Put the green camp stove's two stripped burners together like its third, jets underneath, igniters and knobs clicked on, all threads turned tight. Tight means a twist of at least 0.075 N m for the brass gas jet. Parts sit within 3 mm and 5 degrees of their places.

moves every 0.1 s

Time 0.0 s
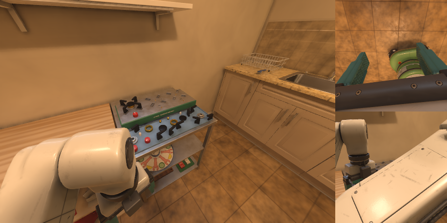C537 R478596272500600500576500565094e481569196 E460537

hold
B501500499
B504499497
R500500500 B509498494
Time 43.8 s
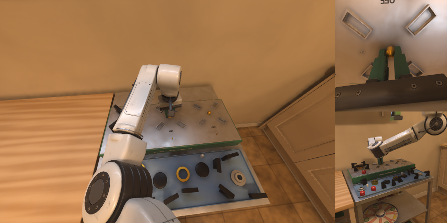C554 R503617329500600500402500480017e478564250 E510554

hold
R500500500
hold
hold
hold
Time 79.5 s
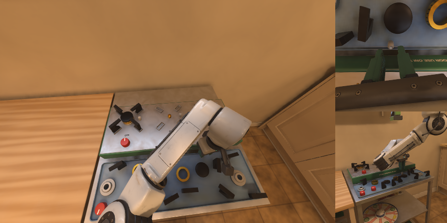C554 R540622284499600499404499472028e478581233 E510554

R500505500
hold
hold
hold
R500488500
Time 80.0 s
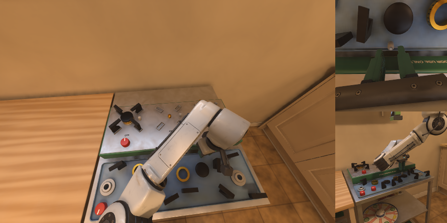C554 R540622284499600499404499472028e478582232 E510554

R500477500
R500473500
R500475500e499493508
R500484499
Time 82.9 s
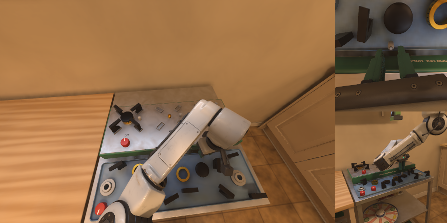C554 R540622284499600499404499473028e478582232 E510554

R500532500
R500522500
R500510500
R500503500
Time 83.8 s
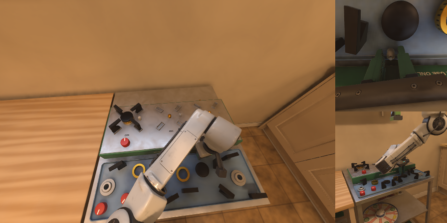C554 R540632284499600500404499473028e480585229 E510554

hold
hold
hold
hold
hold
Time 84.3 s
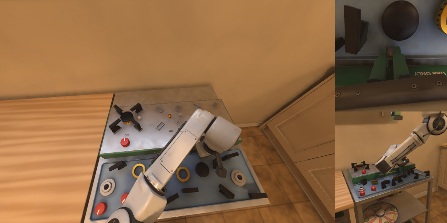C554 R540632284499600500404499473014e480585229 E510554

hold
hold
hold
R500485500
R501469501
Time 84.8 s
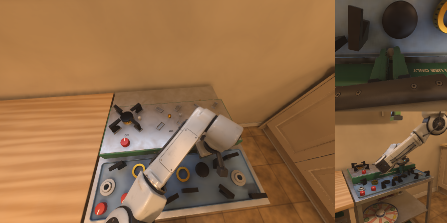C554 R540628284499600500404499473013e479585229 E510554

R503455505500500499500
R507448511
R513450523
R519458534e517476547
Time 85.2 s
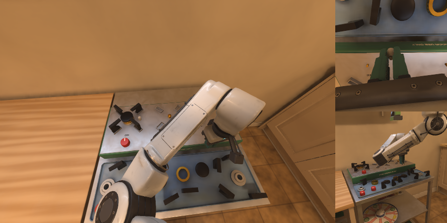C554 R544608291500600500404500473013e479576242 E510554

R524470544e524478548
R527480549e528478545
R529490552e531479541
R530497553e534482537
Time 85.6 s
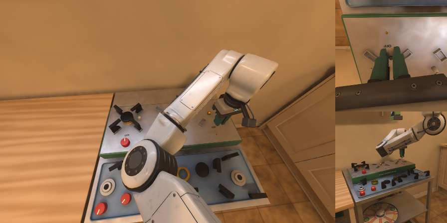C554 R555600312500600499404500473013e491566261 E510554

R530504553e536485533
R528509551e537487529
R523513543e533492521
R517516533e528499513
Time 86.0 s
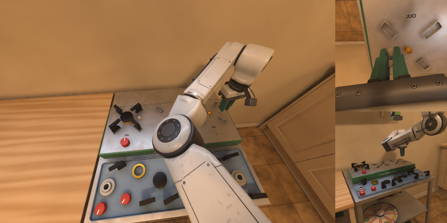C554 R565603330500600499404500473013e507560274 E510554

R509520519
R503522507
R499517501
R499510500
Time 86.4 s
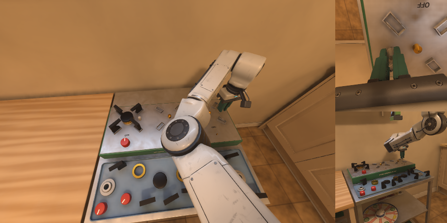C554 R568612334500600500404500473013e511563275 E510554

hold
hold
hold
R499501500
R499503500
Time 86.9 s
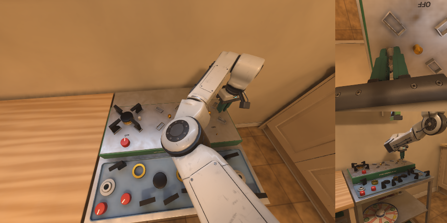C554 R568612335500600500404500473013e511563274 E510554

R499505500
R500506499
R500506499
R500506500
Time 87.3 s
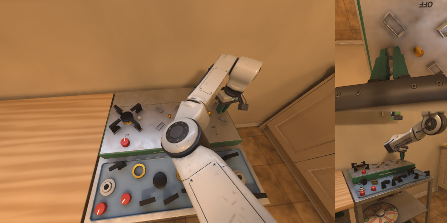C554 R567615335500600500404500473013e511565274 E510554

hold
hold
R500504499
R500506499
R500509499
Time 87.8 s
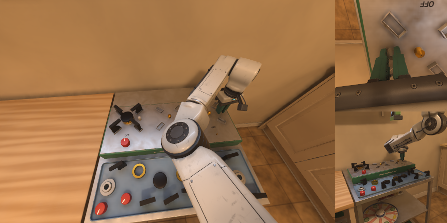C554 R568616335501600500404501473013e511565274 E510554

R500511499
R499511499
R499510499
R499504499
R499499499
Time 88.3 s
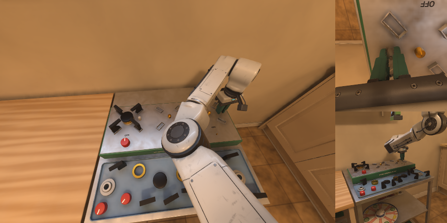C554 R568616335500600500404500473014e511565274 E510554

R499498499
hold
hold
R500498499500500500510
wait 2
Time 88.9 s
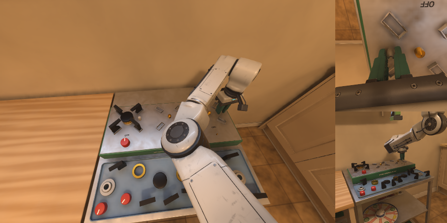C554 R568616335500600500404500473021e511565274 E510554

R499498500
hold
hold
R501494498
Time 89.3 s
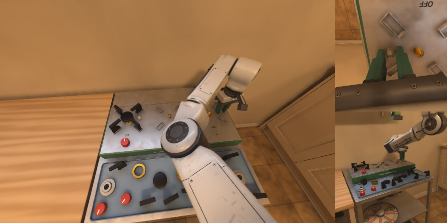C554 R567615335500600500404500473024e511565274 E510554

R501483496
R501479484500499500500
R502484463500498501500e485510489
R504494446500496501526e482521481
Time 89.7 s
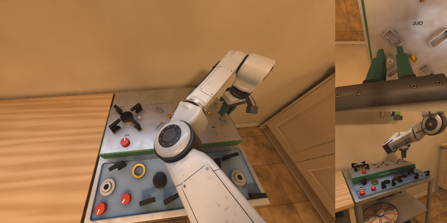C554 R568608324500600501404500471024e507565272 E510554

R505501437500495500500e483526477
R505506433499495500500e485528474
R505510432499495500500e489529473
R506512433499495500500e487521476
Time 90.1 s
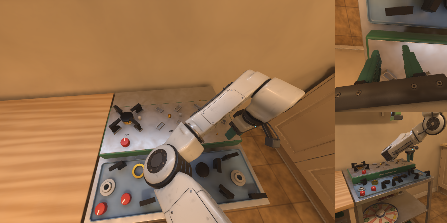C554 R571611296500600501407500464048e501576261 E510554

R506515434499494500500e486515479
R505520435499495500500e485508482
R505525437499495500500e489513479
R504527447499496500500
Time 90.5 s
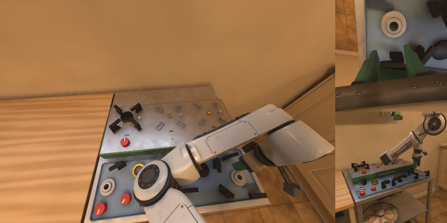C554 R573620270500600501410500457050e495582253 E510554

R503527463
R502521480
R501510492
hold
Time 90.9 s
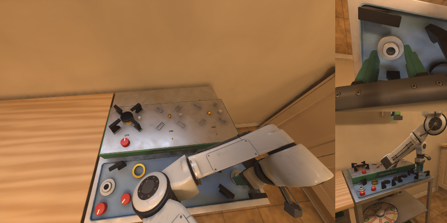C554 R573627262500600500410500456050e494587246 E510554

hold
R500506500
R500511500
R500511500
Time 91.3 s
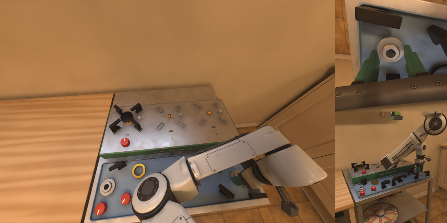C554 R573630262500600500410500456050e494587245 E510554

R500508500
hold
hold
hold
R500500500500500500474
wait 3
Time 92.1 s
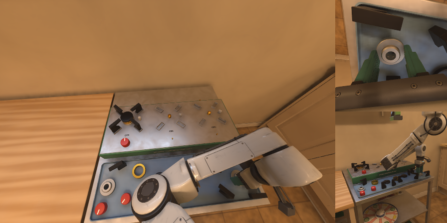C554 R573632262500600500410500456050e494588245 E510554

hold
hold
hold
hold
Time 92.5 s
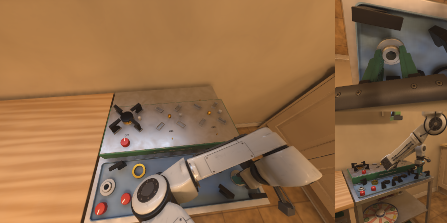C554 R573632262500600500410500456033e494588245 E510554

hold
hold
R498480507
R496460515
R492453529
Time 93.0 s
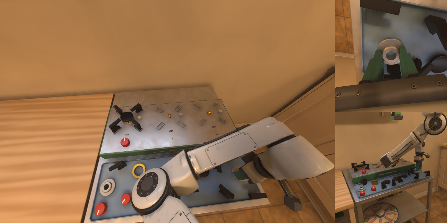C554 R572621267500600500410500456032e494585248 E510554

R489457542
R485463553
R484470557e497473520
R484476560e499475518
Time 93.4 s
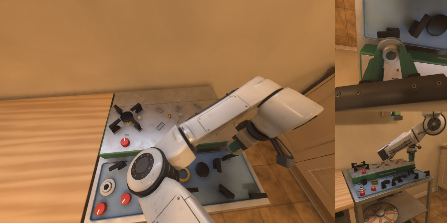C554 R567608286500600500410500456032e493573258 E510554

R483481562e501474518
R483486563e503474517
R482492564e508479517
R483499564e514487516
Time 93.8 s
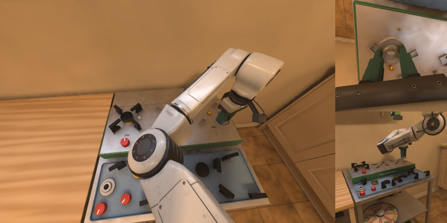C554 R558601316500600499410500456032e495562266 E510554

R483506560e518495514
R487515545e515500509
R491522527e510504504
R496517513
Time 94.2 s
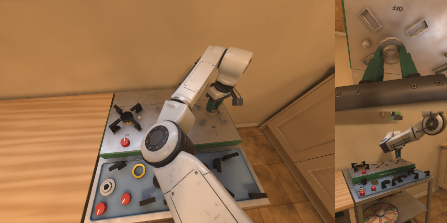C554 R554607333500600499410500456032e501562270 E510554

hold
hold
hold
R500503499
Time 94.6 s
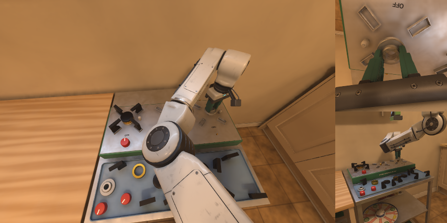C554 R554608333500600500410500456032e501562270 E510554

R500506499
R500509499
R500511500
R500513500
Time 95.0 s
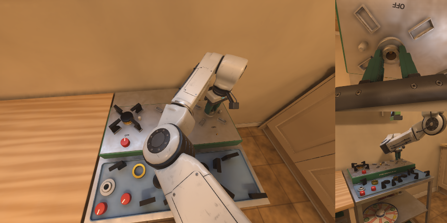C554 R554613333500600500410500456032e501564270 E510554

R500512500
R500507499
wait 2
R500502500500500500510
R500502500500500500509
hold
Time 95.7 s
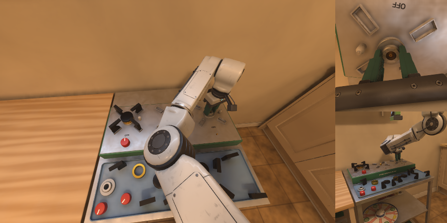C554 R554615333500600500410500456032e502565269 E510554

hold
hold
hold
R499491498500499500500
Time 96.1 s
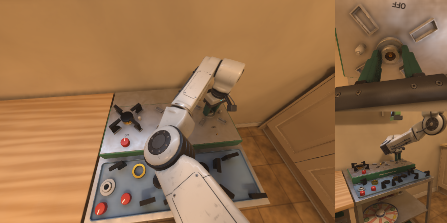C554 R553615333500600500410500456041e502565269 E510554

R495476496
R483465489500495500508
R467465478500489500500e470497482
R454473468499484500500
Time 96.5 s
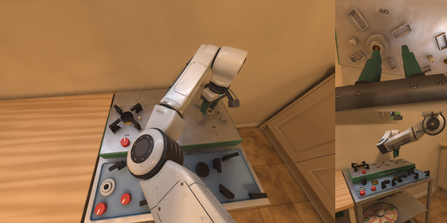C554 R544602326500600500416500447045e494562266 E510554

R449482464499482500500
R447488463500480500500
R446493463500478500500e467513456
R445497462499477500500e471515453
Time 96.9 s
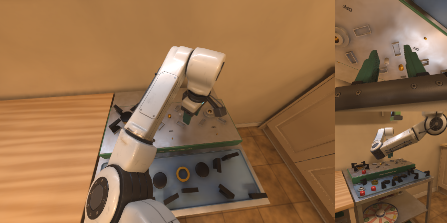C554 R521598311500600501435501424049e478566249 E510554

R445500462499476500500e475514452
R445501462499476500500e476511450
R445503463499475500500e478507449
R445506463499475500500e482506448
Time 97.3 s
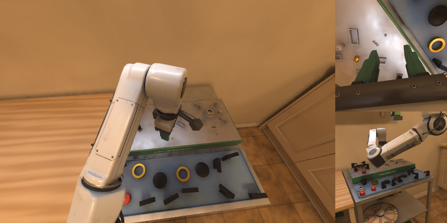C554 R498598295500600500466500406049e468571227 E510554

R446507463499475500500e486506447
R447509463500476500500
R447511463500476500500
R447513463499476500500
